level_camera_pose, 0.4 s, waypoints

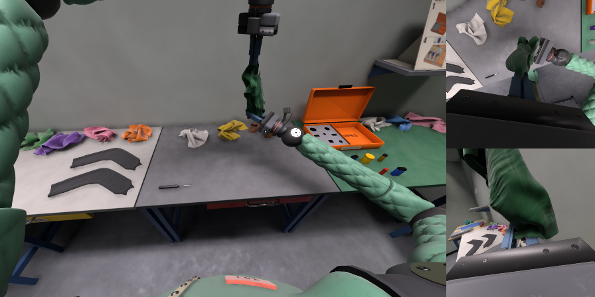R 121 357 595, -80 -21 56, 58 0 82, 17. L 104 142 573, 0 100 0, 87 0 -50, 3. Base. Head -5 44. Camera 1441, 0 70 71, 100 0 0
R530589399420479556558500582017 L526535393500600500587500450003 B500500500 E500500

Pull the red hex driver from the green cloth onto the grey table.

R531590399420480557558501582014 L526535393500600500587500450002 E498500
